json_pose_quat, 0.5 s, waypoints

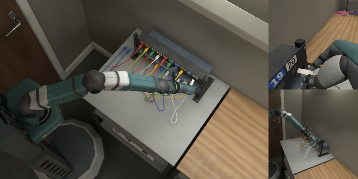R 772 -386 1009, 65 20 -73, 28 -96 -2, 2, tips 15 35 124, 16 59 126, 7 45 62. Base. Camera 129 -672 2480, 25 30 -92, 75 -66 -1
{"arm": {"position": [0.772, -0.386, 1.009], "rotation": [0.060, -0.922, -0.130, -0.360], "gripper": 0.002, "thumb": [0.015, 0.035, 0.124], "index": [0.016, 0.059, 0.126], "middle": [0.007, 0.045, 0.062]}, "base": [0.000, 0.000, 0.000]}

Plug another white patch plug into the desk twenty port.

{"arm": {"position": [0.777, -0.386, 1.010], "rotation": [0.066, -0.932, -0.148, -0.323], "gripper": 0.000, "thumb": [0.016, 0.043, 0.122], "index": [0.017, 0.050, 0.123]}}
